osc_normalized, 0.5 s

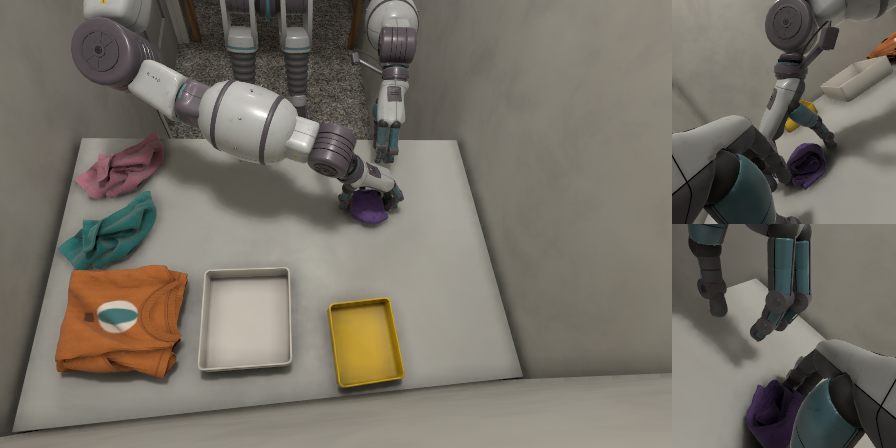R 613 200 24, 11 -1 -99, 1 100 -1, 94, tips 21 0 153, 30 115 155, 6 115 155. L 488 250 74, 37 -4 -93, -92 10 -37, 42, tips 21 -27 153, 30 -89 155, 6 -89 155. Base. Camera 1018 -44 822, -40 18 -90, 15 98 13

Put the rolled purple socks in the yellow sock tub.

[0.000, 0.000, 0.000, 0.000, 0.000, 0.000, 0.03, -0.002, 0.100, 0.000, 0.000, -0.105, 0.000, 0.000, -0.110, 0.000, 0.000, 0.000, 0.000, 0.000, 0.000, 0.000, 0.30, 0.000, 0.000, 0.000, 0.000, 0.000, 0.000, 0.000, 0.000, 0.000, 0.000, 0.000, 0.000]
